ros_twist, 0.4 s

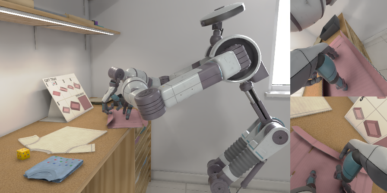R 759 -60 38, -41 -10 -91, 88 23 -43, 14, tips 24 35 133, 25 85 136, 9 54 92. L 685 -78 21, 21 4 -98, -27 96 -2, 112, tips 22 8 153, 30 -124 154, 5 -123 154. Base. Camera 310 1510 428, 16 -97 -17, -99 -16 0

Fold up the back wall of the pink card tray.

right_twist: {linear: {x: 0.000, y: 0.000, z: -0.002}, angular: {x: 0.00, y: 0.00, z: 0.00}}
right_gripper: {position: 0.010}
right_thumb: {thumb_x: 0.000, thumb_y: 0.000, thumb_z: 0.000}
right_index: {index_x: 0.001, index_y: -0.004, index_z: -0.001}
right_middle: {middle_x: 0.000, middle_y: 0.000, middle_z: 0.000}
left_twist: {linear: {x: 0.000, y: 0.000, z: 0.000}, angular: {x: 0.00, y: 0.00, z: 0.00}}
left_gripper: {position: 0.097}
left_thumb: {thumb_x: 0.000, thumb_y: 0.000, thumb_z: 0.000}
left_index: {index_x: 0.000, index_y: 0.000, index_z: 0.000}
left_middle: {middle_x: 0.000, middle_y: 0.000, middle_z: 0.000}
cmd_vel: {linear: {x: 0.000, y: 0.000}, angular: {z: 0.000}}
